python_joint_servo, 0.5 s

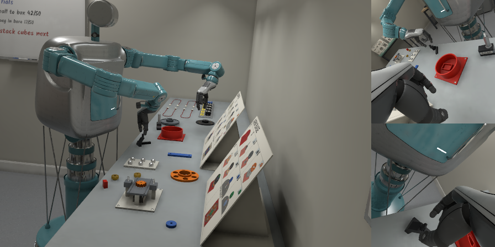R joints 90 15 -100 96 116 -63 -73, 336 24 74, 0 0 -100, -80 59 0, 21, tips 15 22 125, 15 71 126, 6 43 74. L joints 83 66 -74 74 120 -91 -93, 466 401 145, 0 0 -100, 17 99 0, 24, tips 15 -20 125, 15 -74 125, 6 -43 74. Torso joints 280. Base. Camera 1184 -1386 533, -40 88 -24, 90 43 7
right.servo_j([1.570, 0.266, -1.751, 1.682, 2.031, -1.106, -1.272])
right.gripper.move(0.021)
right.move_thumb(0.015, 0.022, 0.125)
right.move_index(0.015, 0.071, 0.126)
right.move_middle(0.006, 0.043, 0.074)
left.servo_j([1.448, 1.152, -1.296, 1.285, 2.099, -1.594, -1.615])
left.gripper.move(0.024)
left.move_thumb(0.015, -0.020, 0.125)
left.move_index(0.015, -0.074, 0.125)
left.move_middle(0.006, -0.043, 0.074)
torso.move(0.280)
base.move(0.000, 0.000, 0.000)

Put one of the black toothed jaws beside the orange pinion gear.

right.servo_j([1.524, 0.252, -1.798, 1.642, 2.005, -1.063, -1.317])
right.move_middle(0.007, 0.043, 0.074)
left.servo_j([1.448, 1.153, -1.296, 1.286, 2.099, -1.594, -1.615])
left.move_thumb(0.015, -0.019, 0.124)
left.move_middle(0.006, -0.043, 0.073)
